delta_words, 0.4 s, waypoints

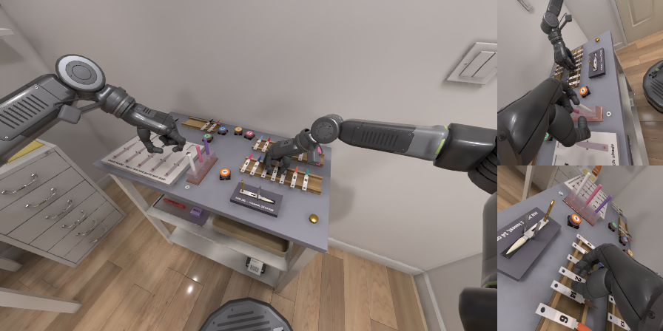R 101 425 398, -4 100 1, -93 -4 35, 10, tips 15 34 125, 24 58 126, 7 59 125, -10 40 65, -21 39 58. L -218 309 356, 5 100 0, -100 5 -8, 13, tips 17 -27 106, 18 -67 107, 7 -43 74, -9 -40 66, -21 -39 59. Base. Head -8 38. Camera 449, 1 71 71, 100 -2 0

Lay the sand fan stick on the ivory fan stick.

R up 20 tipaway 0 close 10t500503500i500498499m500499499r500501499l500500499 L right 0 tipaway 0 open 1t500500500i499500500m500500500r500500500l500500500 B500500500 E500500
